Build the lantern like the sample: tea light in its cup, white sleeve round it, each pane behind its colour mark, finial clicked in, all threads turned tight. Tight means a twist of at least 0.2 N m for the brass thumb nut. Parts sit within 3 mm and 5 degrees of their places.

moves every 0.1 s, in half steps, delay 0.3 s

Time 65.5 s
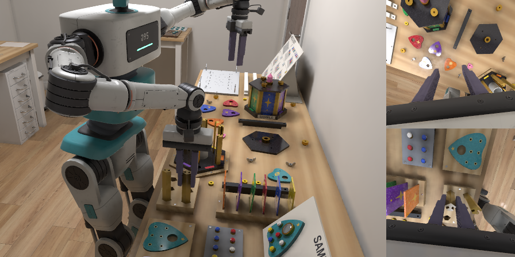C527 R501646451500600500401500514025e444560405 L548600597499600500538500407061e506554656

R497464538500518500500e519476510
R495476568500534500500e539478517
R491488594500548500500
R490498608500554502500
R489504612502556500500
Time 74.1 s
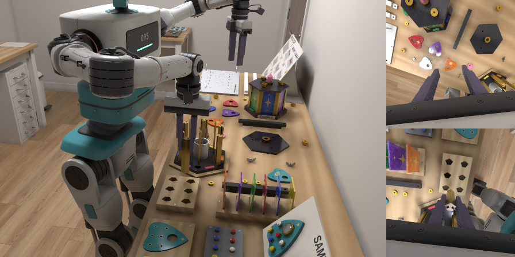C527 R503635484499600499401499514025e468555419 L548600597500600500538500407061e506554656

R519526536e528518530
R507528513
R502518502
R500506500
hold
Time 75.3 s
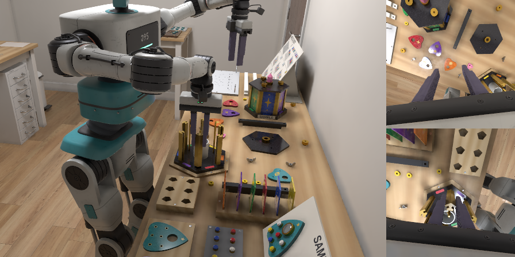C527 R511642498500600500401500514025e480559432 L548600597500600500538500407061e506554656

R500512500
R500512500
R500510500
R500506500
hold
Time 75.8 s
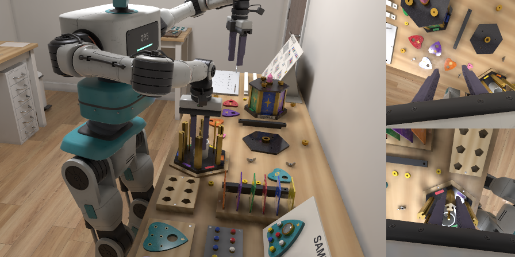C527 R510645498500600500401500514025e481561432 L548600597499600500538500407061e506554656

R500502500
hold
R500502500500500500515
hold
hold
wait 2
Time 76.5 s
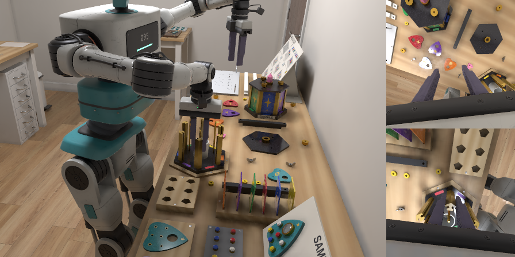C527 R510646498500600500401500514025e481561432 L548600597500600500538500407061e506554656

R500482500
R500456500
R500430498
R500410500
R500416500
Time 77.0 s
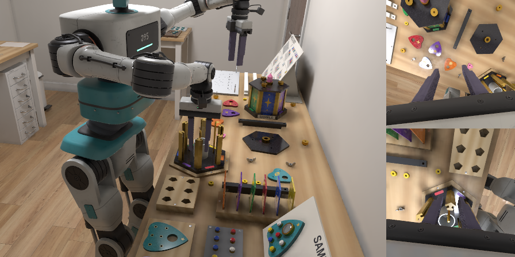C527 R510644498500600500401500514040e480559431 L548600597499600500538500407061e506554656

R500440500
R500468500
R500488500
hold
hold
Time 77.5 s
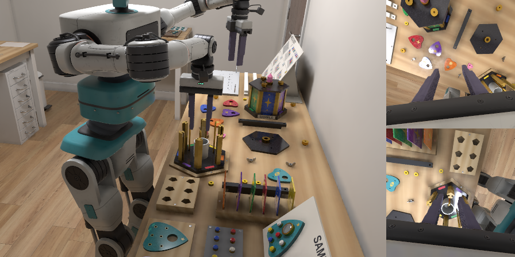C527 R511625498500600500401500514040e478550431 L548600597499600500538500407061e506554656

B500500502
B500500514
R500500500 B500500531
L500500504 B500500547
B500500555
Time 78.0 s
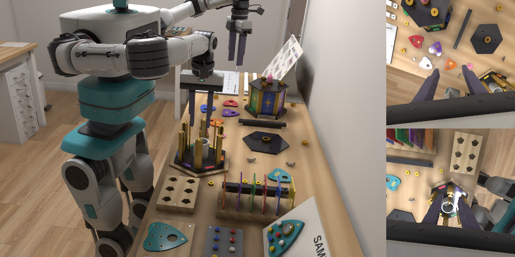C527 R511624499500600500401500513040e480550432 L547600599499600500539500408061e504554657

R500500502 B500500553
L498500500 B500500543
B500500526
R501500498 L501500498
L503500497
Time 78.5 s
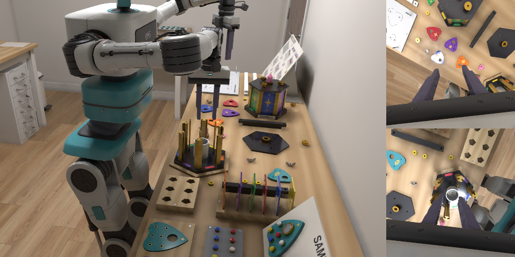C527 R517624515500600500400500494040e499550443 L534600620500600500555500416061e481554668

hold
hold
hold
hold
hold
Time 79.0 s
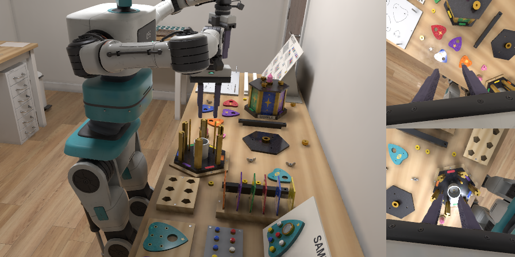C527 R517624516500600500400500493040e500550443 L533600621499600500556500417061e480554669

R504504480500502500500
R506508458500504500497
R512514433500506500500
R516518413500508500500
R517520401500510500496
R516522396500510500496
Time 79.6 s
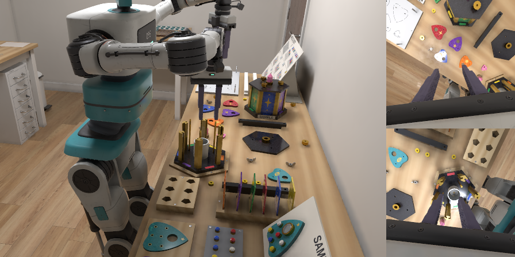C527 R518625510500600500400500495040e496552436 L533600621499600500556500417061e480554669

R517522394498510499500
R519522395498510501500e445510448
R519522395499510502500e445508454
R518520397500510500496
R517520403498510499500
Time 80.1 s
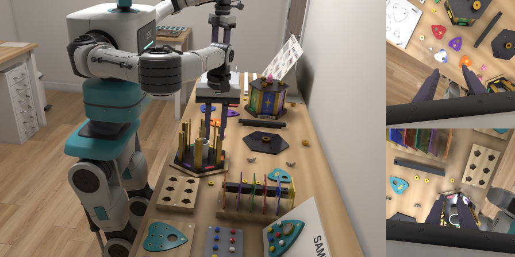C527 R523631483500600500400500504033e481556418 L533600621499600500556500417061e480554669

R516516413498508499500
R511512434498506499500
R506508458
R504504480
R502502494500502500500
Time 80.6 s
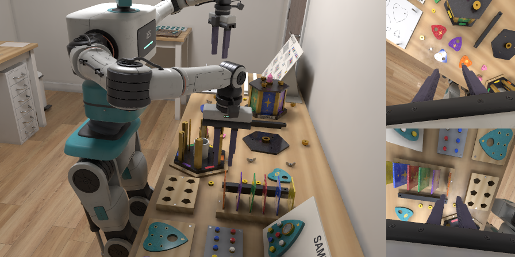C527 R528636457500600500401500513029e469560410 L533600621499600500556500417061e480554669

hold
hold
R502514499498500499491
R505530497
R503544497500500500500
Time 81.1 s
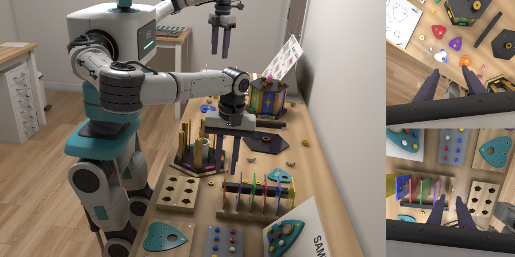C527 R528637453500600500401500514029e468560409 L533600621499600500556500417061e480554669

R502550499
R502542501500500500494
R502528501
R502514501
hold
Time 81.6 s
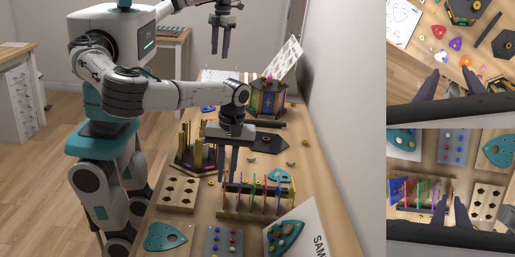C527 R529647453499600500401500514013e470564410 L533600621499600500556500417061e480554669

hold
R501498498501500498486
hold
R500498500500500500500
hold
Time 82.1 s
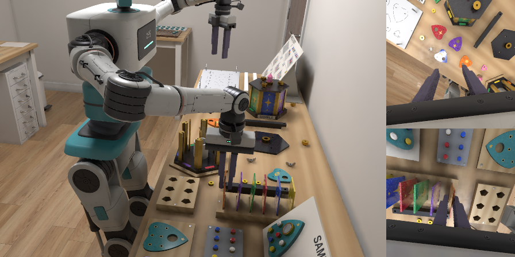C527 R529650453500600500401500514005e470565410 L533600621499600500556500417061e480554669

hold
hold
R500478500
R500452500e496478499
R500426506e494464498
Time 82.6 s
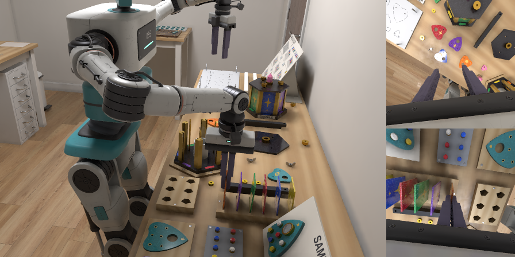C527 R529649453500600500401500514003e470565410 L533600621499600500556500417061e480554669

R499412516
R500412542
R500424569
R502442590
R503456603
